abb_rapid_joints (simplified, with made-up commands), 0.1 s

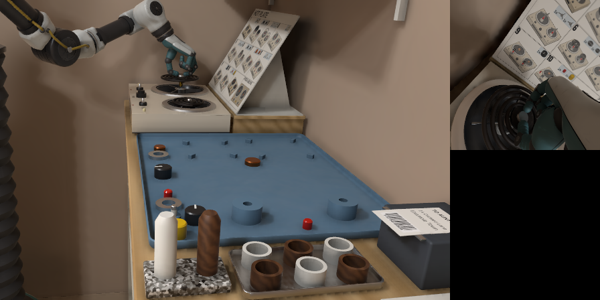R joints 43 -4 66 -28 -80 41, 640 -259 107, 1 0 -100, 76 -65 1, 7, tips 16 30 108, 18 59 109, 7 45 63, -10 43 56, -22 42 51. Torso joints 423. Base. Camera -475 -1248 369, 77 55 -32, 60 -80 6
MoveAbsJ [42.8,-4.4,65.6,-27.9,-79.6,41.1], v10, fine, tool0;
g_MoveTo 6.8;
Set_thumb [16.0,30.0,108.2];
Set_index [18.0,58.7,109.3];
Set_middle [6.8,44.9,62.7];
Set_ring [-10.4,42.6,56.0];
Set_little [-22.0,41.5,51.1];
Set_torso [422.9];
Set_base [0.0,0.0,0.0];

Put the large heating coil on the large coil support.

MoveAbsJ [43.0,-4.5,65.2,-28.0,-79.8,41.7], v20, fine, tool0;
g_MoveTo 0.0;
Set_thumb [16.2,41.7,99.2];
Set_index [22.1,41.5,98.1];
Set_ring [-10.7,43.0,56.5];
Set_little [-21.6,41.5,51.2];
